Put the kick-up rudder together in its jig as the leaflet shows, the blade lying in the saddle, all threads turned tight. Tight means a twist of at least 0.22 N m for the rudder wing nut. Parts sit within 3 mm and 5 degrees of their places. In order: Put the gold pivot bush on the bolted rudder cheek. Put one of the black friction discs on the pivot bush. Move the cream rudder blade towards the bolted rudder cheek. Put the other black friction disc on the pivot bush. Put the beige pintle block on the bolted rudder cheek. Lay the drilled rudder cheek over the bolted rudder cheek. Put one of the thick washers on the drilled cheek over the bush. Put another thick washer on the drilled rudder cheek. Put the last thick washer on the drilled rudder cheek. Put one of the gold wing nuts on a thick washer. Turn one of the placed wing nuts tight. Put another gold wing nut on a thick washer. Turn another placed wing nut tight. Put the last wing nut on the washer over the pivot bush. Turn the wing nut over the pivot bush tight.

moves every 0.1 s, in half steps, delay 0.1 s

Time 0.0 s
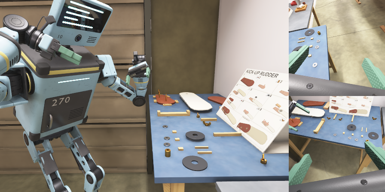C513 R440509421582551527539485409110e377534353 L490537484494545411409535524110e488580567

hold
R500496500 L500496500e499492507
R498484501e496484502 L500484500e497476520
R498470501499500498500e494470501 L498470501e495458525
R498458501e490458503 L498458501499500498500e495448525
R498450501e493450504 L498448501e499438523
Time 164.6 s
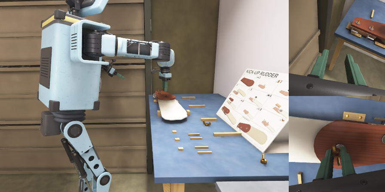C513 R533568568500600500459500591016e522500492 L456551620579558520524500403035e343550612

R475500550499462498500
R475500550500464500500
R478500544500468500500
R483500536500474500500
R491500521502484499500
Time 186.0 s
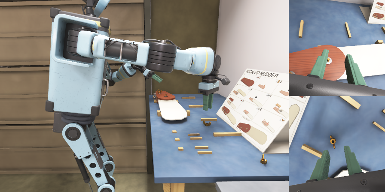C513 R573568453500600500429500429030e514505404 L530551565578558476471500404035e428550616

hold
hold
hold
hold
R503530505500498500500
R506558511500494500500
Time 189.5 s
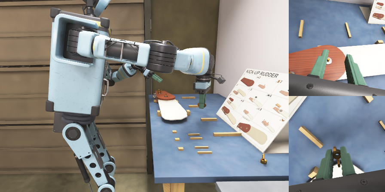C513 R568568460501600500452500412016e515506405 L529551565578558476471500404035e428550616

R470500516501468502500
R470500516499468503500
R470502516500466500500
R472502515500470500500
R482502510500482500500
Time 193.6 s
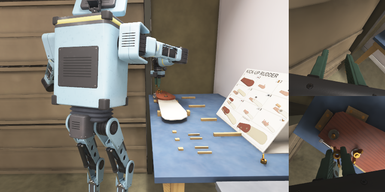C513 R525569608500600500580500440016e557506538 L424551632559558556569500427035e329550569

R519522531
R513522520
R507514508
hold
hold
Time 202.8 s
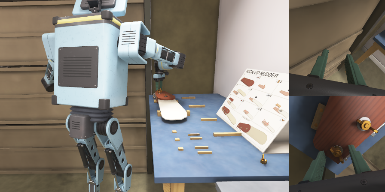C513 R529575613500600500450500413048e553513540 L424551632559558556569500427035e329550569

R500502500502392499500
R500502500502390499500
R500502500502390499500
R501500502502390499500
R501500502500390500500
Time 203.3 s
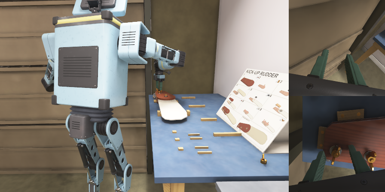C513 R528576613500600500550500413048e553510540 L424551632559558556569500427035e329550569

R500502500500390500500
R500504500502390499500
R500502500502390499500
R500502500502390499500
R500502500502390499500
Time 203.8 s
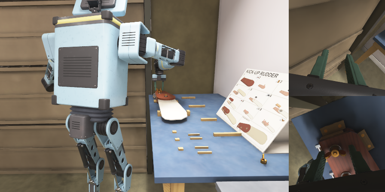C513 R529577613500600500600500500048e553509541 L424551632559558556569500427035e329550569

R500502500502392499500
R500502500500390500500
R500502500500404500460e500488504
R500502500500480500460
R500500500500562500461
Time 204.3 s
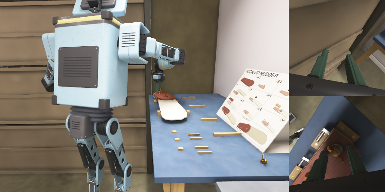C513 R529577613500600500561500579032e553507541 L424551632559558556569500427035e329550569

R500500500500598500500
R500500500500604500500
R501500502498604501500
R501500502498604501500
R503500501500604500500
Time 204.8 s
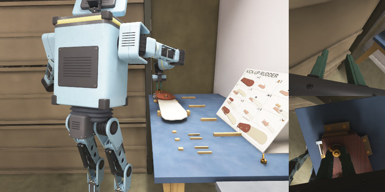C513 R528577613500600500600500500016e553509541 L424551632559558556569500427035e329550569

R504500503500604500500
R504500503500604500500
R503500501500604500500
R504500500500604500500
R504500500498604501500
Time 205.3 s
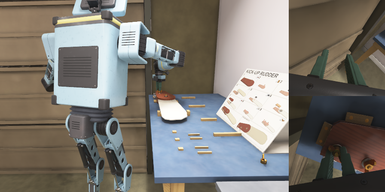C513 R528577613500600500555500417016e553511541 L424551632559558556569500427035e329550569

R506500499498604501500
R506500499498604501500
R507500496497604499500
R507500496497604499500e500500500
R507500496497604499500
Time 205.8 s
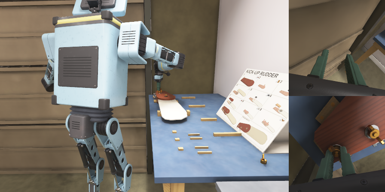C513 R528577614499600501452500412016e553513540 L424551632559558556569500427035e329550569

R504500495497598499500
R504500495497562499500
hold
hold
hold
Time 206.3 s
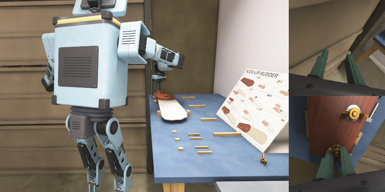C513 R528577614500600501418500443016e552514540 L424551632559558556569500427035e329550569

R504500495497454499532
R504500495499408498500
R501500497500390500500
R498500501500388500500
R498500501500390500500
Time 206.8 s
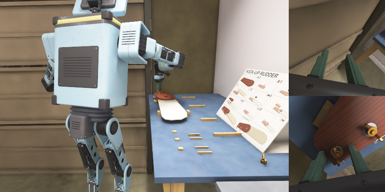C513 R529577613500600500469500405048e553513540 L424551632559558556569500427035e329550569

R500500500502390499500
R500500500502390499500
R500500500500390500500
R500500500500390500500
R500500500502390499500
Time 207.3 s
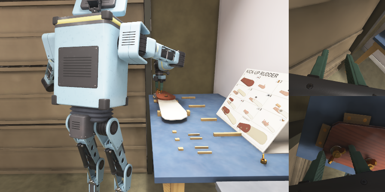C513 R528577613500600500575500433048e553511541 L424551632559558556569500427035e329550569

R500498500502390499500
R500498500502390499500e502486504
R500500500502392499500
R500500500500392500500
R500500500500390500500
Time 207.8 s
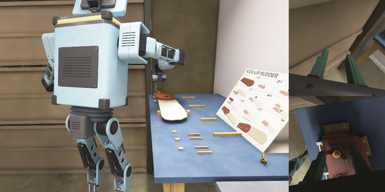C513 R528577613500600500598500521048e553508541 L424551632559558556569500427035e329550569

R500500500502404499460
R500500500500482500460
R500500500498566501460
R500500500500602500472
R500500500500608500500
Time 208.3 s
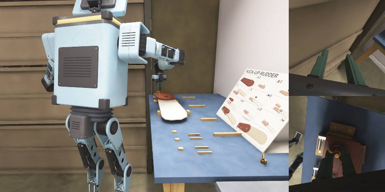C513 R528577613500600500597500526016e553509541 L424551632559558556569500427035e329550569

R500500500498610501500
R500500500498610501500
R500500500500608500500
R500502500500608500500e500502500
R500502500498610501500
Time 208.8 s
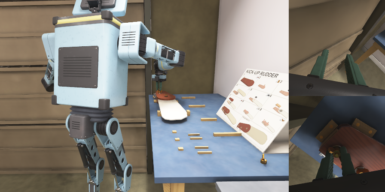C513 R528577613500600500579500438016e553510541 L424551632559558556569500427035e329550569

R502502499498602501500
R502502499500562500500
R502502499500522500500
hold
hold
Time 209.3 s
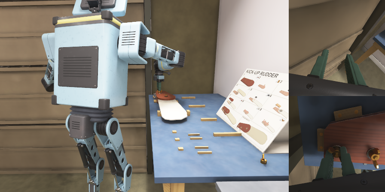C513 R528577613500600500531500405016e553511541 L424551632559558556569500427035e329550569

R500502500500526500500
R500502500500552500500
R502502499498562501500
R502502499498558501500
R502502499500538500500
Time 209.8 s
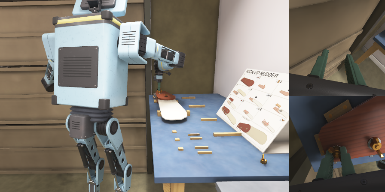C513 R528577613500600500495500400016e553512541 L424551632559558556569500427035e329550569

hold
hold
hold
R502502499500532500500
R502502499500558500500
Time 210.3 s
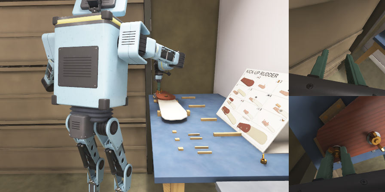C513 R528577613500600500482500402016e553512540 L424551632559558556569500427035e329550569

R502502499500544500500
hold
hold
R502502499500504500514
hold
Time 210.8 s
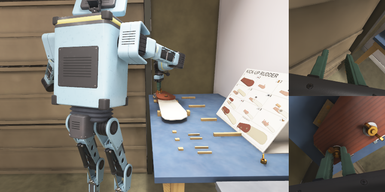C513 R528577613500600500460500409018e553513540 L424551632559558556569500427035e329550569

R500500500501504502500
R498498501
hold
hold
hold
R500476500
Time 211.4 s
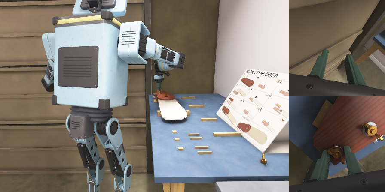C513 R529577613500600500458500409030e553513540 L424551632559558556569500427035e329550569

R500454500
R499448503
R500460500
R500476500
hold
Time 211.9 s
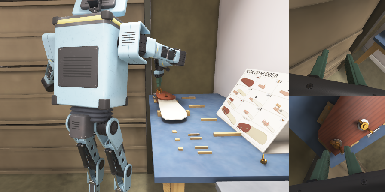C513 R529567613500600501458501409030e554509540 L424551632559558556569500427035e329550569

R500500500
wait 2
B500499496
B500497488
B501494480
B501492472
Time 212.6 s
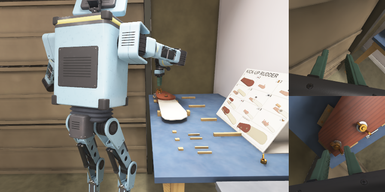C513 R530567612500600500456500410030e555509538 L426551632560558555568500426035e330550571

B501490464
B501488457
B501487450
B501485443
B501483438
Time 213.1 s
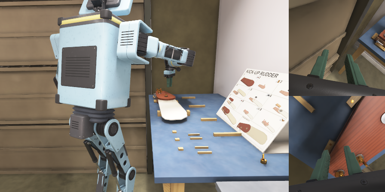C513 R553567591500600500442500419030e566509511 L454551629569558544554500416035e351550587

B501482433
B500481429
B500479425
B501478422
B501478420
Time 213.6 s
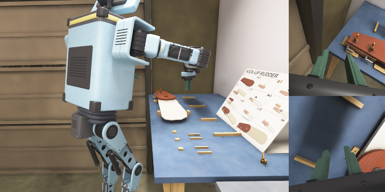C513 R578567556500600500424500435030e572509479 L491551617577558527533500405035e378550599

B501478419
B501478419
B501478419
B501479421
B501479423
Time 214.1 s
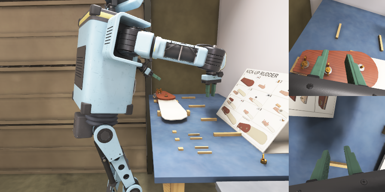C513 R598567504500600500408500462030e568509432 L533551588582558502502500400035e420550606

B500480426
B500481430
B501482435
B501484440
B501486446
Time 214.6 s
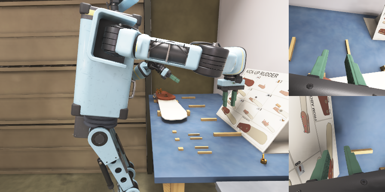C513 R601567454500600501401500488030e552509394 L561551553579558479474500403035e458550601

B501487452
B501489459
B501491466
B501493474
B500495483
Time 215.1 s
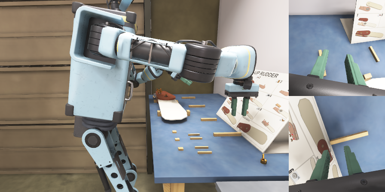C513 R595567423500600501400500506030e537509372 L574551527574558466458500409035e480550593

B500498491
hold
hold
hold
hold
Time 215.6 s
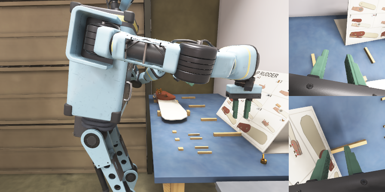C513 R594567418500600500400500509030e533509369 L576551523573558463455500411035e485550591

hold
R500502475500506500503
R499502448500512500500
R499504426500518500500
R500504411500520500500
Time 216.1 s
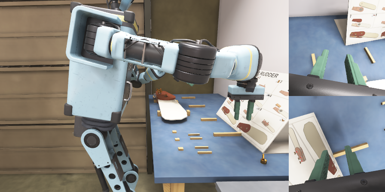C513 R594567412500600500401500514033e532509365 L576551523573558463455500411035e485550591

R500504407500520500500
R500502407500522500500
R500504411500522500500
R500504416500520500500
R499502435500514500500
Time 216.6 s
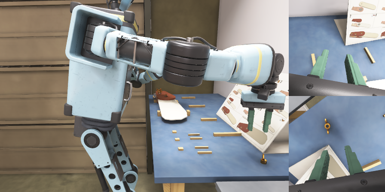C513 R594568385500600500406500535033e522508353 L576551523573558463455500411035e484550591

R500502454500510500500
R501502477
R501500493498502501500
hold
hold
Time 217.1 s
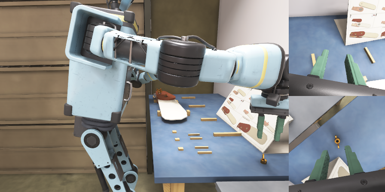C513 R594569377500600500409500541033e521508352 L576551523573558463455500411035e485550591

R501530502
R503560505
R503574505
R505570504
R502562504
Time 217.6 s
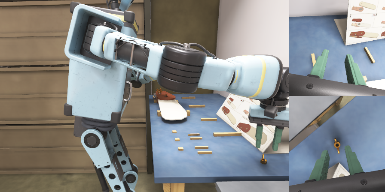C513 R594581378500600500409500541033e522514355 L576551522573558463455500411035e485550591

R501546502
R500532500
R500522500
R500512500
hold
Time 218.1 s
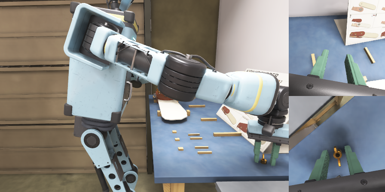C513 R594591378500600500409500541033e522517357 L576551522573558463455500411035e485550591

hold
hold
R499502503
R500502504500500500467
R501502506
hold
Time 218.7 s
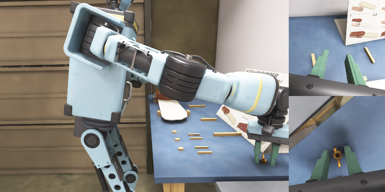C513 R594591379500600500409500541016e523517358 L576551522573558463455500411035e485550591

hold
hold
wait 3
R500470500
R499434503
R498408508
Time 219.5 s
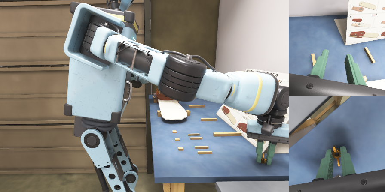C513 R594589379500600500409500541016e522516357 L576551523573558463455500411035e485550591

R493406517500496500500e499456482
R494430526500484500500
R490462533501472502500
R490484540501466502500
R488490545500464500500
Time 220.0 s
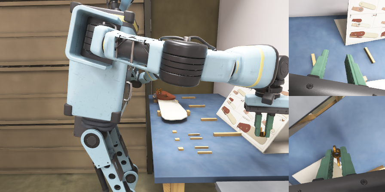C513 R593569384500600500405500530016e522508353 L576551523573558463455500411035e485550591

R485496549500464500500
R486500551500464500500
R486502551500464500500
R486502553500464500500
R486500553500462500500
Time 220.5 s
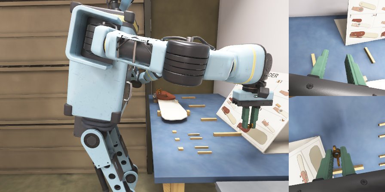C513 R589568397500600500400500496016e524508355 L576551523573558463455500411035e485550591

R485500551500462500500
R485502551500464500500
R485502551500464500500
R485500551500464500500
R487500552500464500500
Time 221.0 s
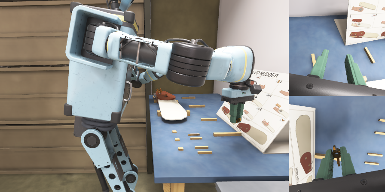C513 R585568412500600500408500461016e528509360 L576551523573558463455500411035e485550591

R487500552500464500500
R485500551500464500500
R485500551500464500500
R486502553500464500500
R486502553500462500500
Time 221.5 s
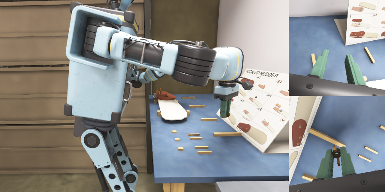C513 R581568426500600500426500432016e532510366 L576551523573558463455500411035e485550591

R485500551500462500500
R486500551502464499500e515494528
R485502551500464500500
R486500553500464500500
R485502551501464502500
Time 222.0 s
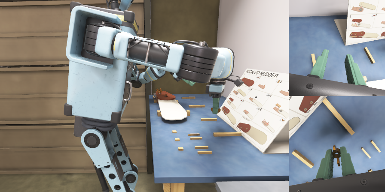C513 R577568440500600500455500411016e536509374 L576551522573558463455500411035e485550591

R486500551500464500500
R485500551500464500500
R486500553502464499500
R486500553502464499500
R485500551500464500500
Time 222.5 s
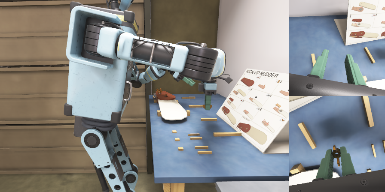C513 R573568455500600500488500401016e540510384 L576551523573558463455500411035e484550591

R485500549500464500500
R488502545500468500500
R489500538500474500500
R494500522500486500500
R498500505500496500500
